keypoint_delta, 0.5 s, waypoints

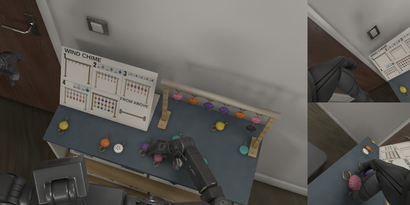R 22 1677 576, 0 100 0, -95 0 30, 50, tips 12 8 105, 20 71 105, 5 71 105, -8 34 55, -18 33 50. L -467 1218 726, 0 100 0, -15 0 -99, 81, tips 13 10 103, 18 -89 104, 3 -90 105, -11 -90 102, -24 -88 86. Base. Camera 2455, 0 90 44, 100 0 0

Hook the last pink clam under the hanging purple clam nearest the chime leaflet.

R500505500484500504517500494t500511500i500489500m500489500r500500500l500500500 L500500500 B500500500
